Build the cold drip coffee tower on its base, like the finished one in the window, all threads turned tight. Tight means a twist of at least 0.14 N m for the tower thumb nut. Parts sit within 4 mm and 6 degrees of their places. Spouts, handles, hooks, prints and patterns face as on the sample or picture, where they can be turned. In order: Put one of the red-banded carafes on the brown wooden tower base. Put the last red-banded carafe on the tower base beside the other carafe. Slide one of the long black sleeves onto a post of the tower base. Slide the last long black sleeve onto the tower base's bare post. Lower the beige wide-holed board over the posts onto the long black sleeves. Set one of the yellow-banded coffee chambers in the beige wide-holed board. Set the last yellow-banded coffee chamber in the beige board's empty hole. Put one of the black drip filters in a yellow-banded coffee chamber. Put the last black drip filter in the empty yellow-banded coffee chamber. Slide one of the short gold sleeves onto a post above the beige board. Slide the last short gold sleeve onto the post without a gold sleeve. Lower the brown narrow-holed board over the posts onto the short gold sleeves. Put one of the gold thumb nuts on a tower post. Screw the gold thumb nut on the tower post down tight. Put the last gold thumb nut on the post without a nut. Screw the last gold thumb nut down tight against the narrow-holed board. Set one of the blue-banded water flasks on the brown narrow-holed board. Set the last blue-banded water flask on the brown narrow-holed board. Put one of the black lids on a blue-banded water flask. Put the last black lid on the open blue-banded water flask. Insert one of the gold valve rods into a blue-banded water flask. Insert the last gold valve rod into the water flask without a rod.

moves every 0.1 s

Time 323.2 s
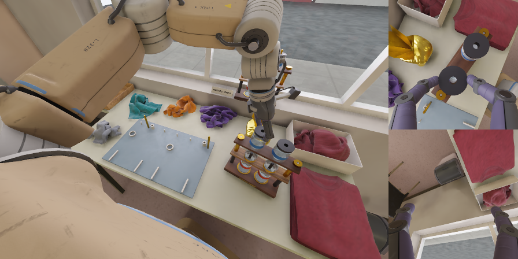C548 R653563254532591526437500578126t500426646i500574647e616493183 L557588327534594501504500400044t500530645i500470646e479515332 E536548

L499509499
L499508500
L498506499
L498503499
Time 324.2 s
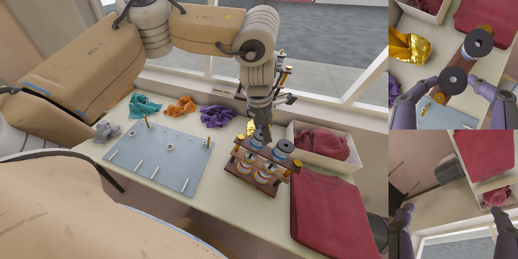C548 R653563254532591526437500578126t500426646i500574647e616493183 L557592327534594501504500400047t500532646i500468646e480517333 E536548

Lt500507500i500493500
Lt500507500
Lt500504500i500496500
hold
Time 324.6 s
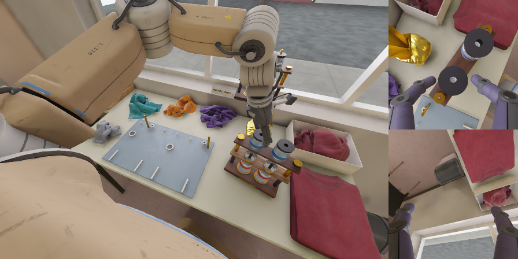C548 R653563254532591526437500578126t500426646i500574647e616493183 L557592327534594501504500400060t500539646i500462646e480517333 E536548

L498495500
L498489500
L496480502500499499500
L492472506500498499500
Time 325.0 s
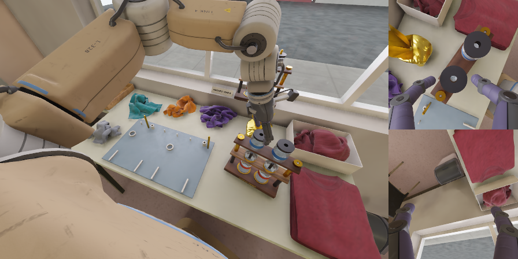C548 R653563254532591526437500578126t500426646i500574647e616493183 L556588327535594501505500400060t500539646i500462646e479515333 E536548

L483474514501494498500t500488500i500512500
L472486523501489496500
L464500530500486495500t500488500i500512500e459504517
L459511533500484494500t500499500i500502500
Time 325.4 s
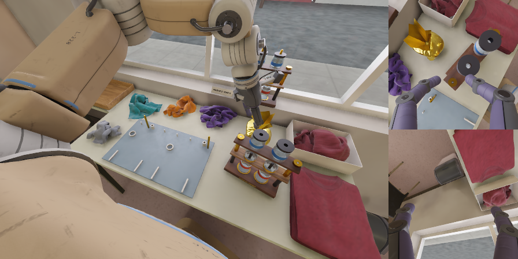C548 R653563254532591526437500578126t500426646i500574647e616493183 L547582337539592507518500402039t500527646i500472647e466513337 E536548

L456516533501483494500t500495499i500508498
L454519533502483495500t500496500i500505500
L455518531503484495500
L454518530503483495500t500500501i500501500
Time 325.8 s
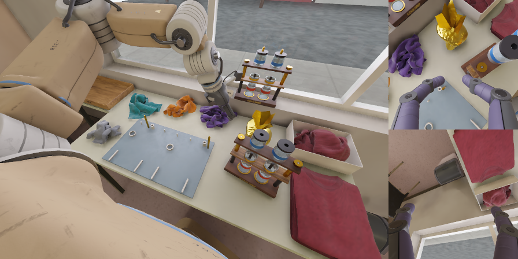C548 R653563254532591526437500578126t500426646i500574647e616493183 L529589351543588519541500409028t500523646i500478646e446520342 E536548

L452518530503483495500t500493498i500511497
L452518528503483495500t500500501i500501500
L451518527504483495500t500494498i500508498
L451517526504483496500t500502501i500496502e460515491
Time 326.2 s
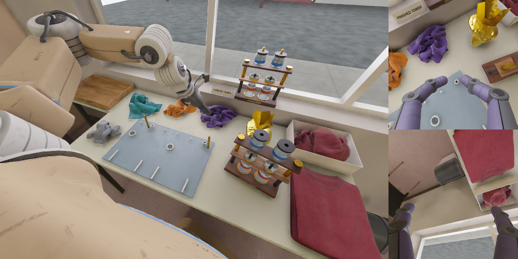C548 R653563254532591526437500578126t500426646i500574647e617493183 L510597363543583534562500422021t500520646i500483645e427528341 E536548

L450518525504483496500e461514489
L451517523505483496500
L450518522505483496500
L449518521505483497500
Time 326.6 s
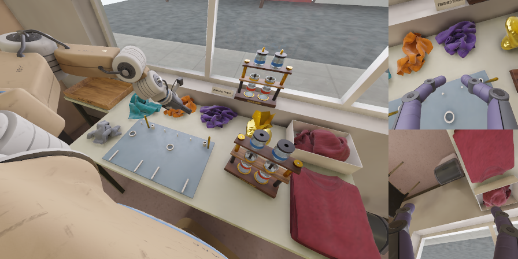C548 R653563254532591526437500578126t500426646i500574647e617493183 L489605374538579549579500439025t500521646i500480647e410535335 E536548

L449518519505483497500i500499500
L448518518506483497500
L449517516506483497500
L448518515506483498500
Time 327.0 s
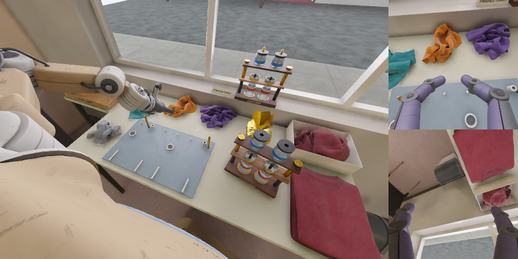C548 R653563254532591526437500578126t500426646i500574647e617493183 L468613383527573562592500460026t500521646i500479647e397540326 E536548

L448518514506483498500
L450517512506484498500
L456514510506485499500
L464511507505488499500
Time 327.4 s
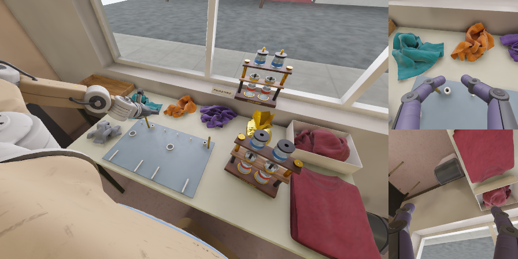C548 R653563254532591526437500578126t500426646i500574647e617493183 L447620389513567573598500482026t500521646i500479647e391541320 E536548

L472509505504491500500
L481506503503494500500
L489502501502496500500
hold
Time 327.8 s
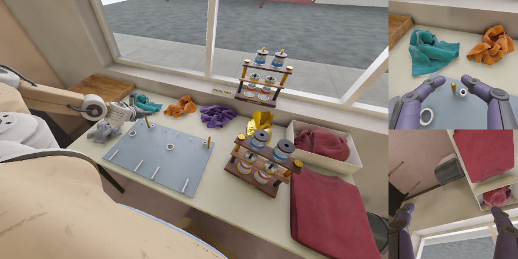C548 R653563254532591526437500578126t500426646i500574647e617493183 L438623391506564576600500492026t500521646i500479647e390542318 E536548

hold
hold
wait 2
L502499498
hold
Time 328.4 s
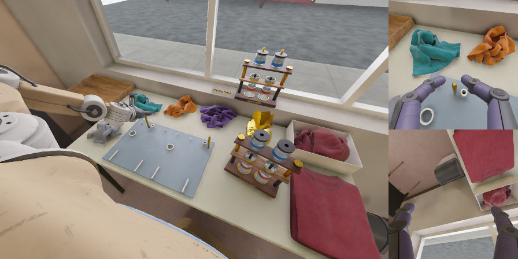C548 R653563254532591526437500578126t500426646i500574647e617493183 L438624391505564577600500493026t500521646i500479647e390542319 E536548

hold
hold
L500502499
L500507499
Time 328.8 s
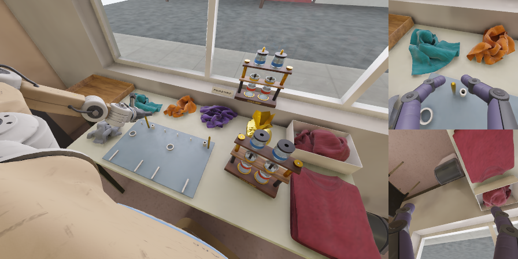C548 R653563254532591526437500578126t500426646i500574647e617493183 L438625390505564576600500493026t500521646i500479647e390542319 E536548

L500511499
L499512499t500495500i500505500
L500511498
L500508498t500495500i500505500
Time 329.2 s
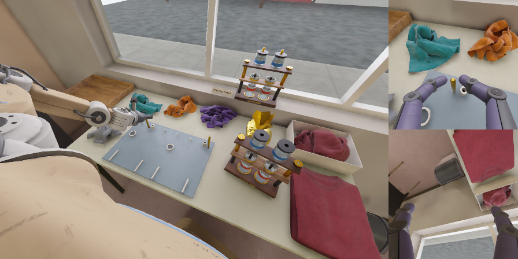C548 R653563254532591526437500578126t500426646i500574647e617493183 L438630390505564576600500493018t500517646i500483647e393544321 E536548

Lt500495500i500505500
L500500499t500495500i500505500
Lt500495500i500505500
Lt500495500i500505500
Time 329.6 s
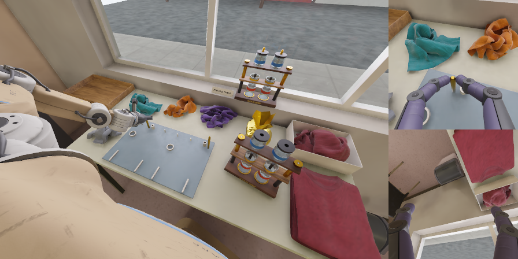C548 R653563254532591526437500578126t500426646i500574647e617493183 L438631390505564576600500493008t500512646i500487647e393544322 E536548

Lt500499500i500502500
Lt500494497i500510495
Lt500489494i500519490
Lt500484492i500524487
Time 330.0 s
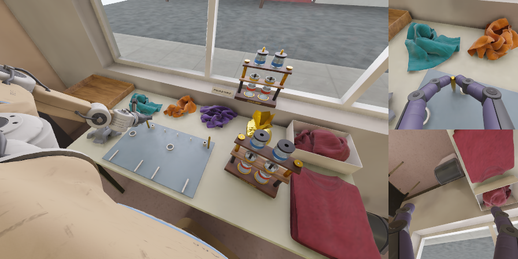C548 R653563254532591526437500578126t500426646i500574647e617493183 L438631390505564576600500493005t500511646i500489646e393544322 E536548

hold
Li500522489
hold
L499497499
hold
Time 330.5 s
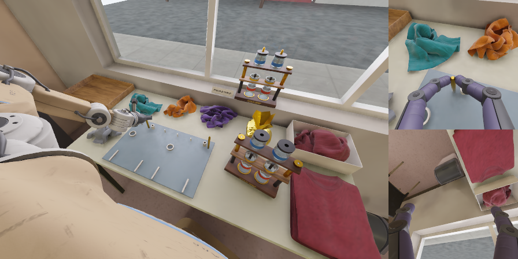C548 R653563254532591526437500578126t500426646i500574647e617493183 L438631390505564576600500493005t500510645i500489646e393544322 E536548

hold
hold
L500493499
L500486499
L501477499
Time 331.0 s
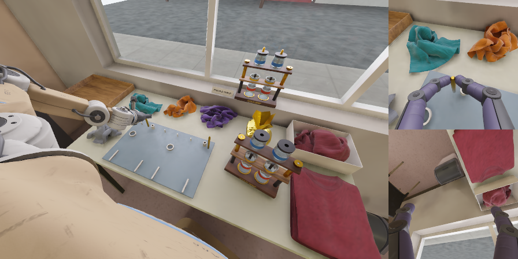C548 R653563254532591526437500578126t500426646i500574647e617493183 L438627390506564576600500493005t500510645i500489646e392543321 E536548

L502469499
L511462501500502500500
L521458502500504500500
L534462502500507500500
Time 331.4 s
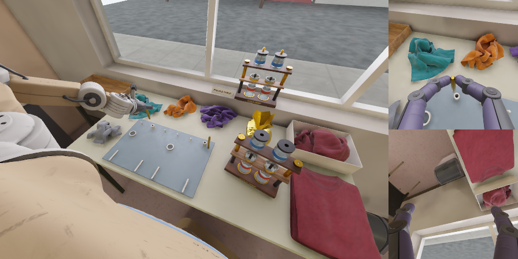C548 R653563254532591526437500578126t500426646i500574647e617493183 L444612391509564576599500489005t500510645i500489646e389540317 E536548

L545468503500509500500
L554474501500510500500
L555477499500510500500e530494530
L555478496500510500500e534490529
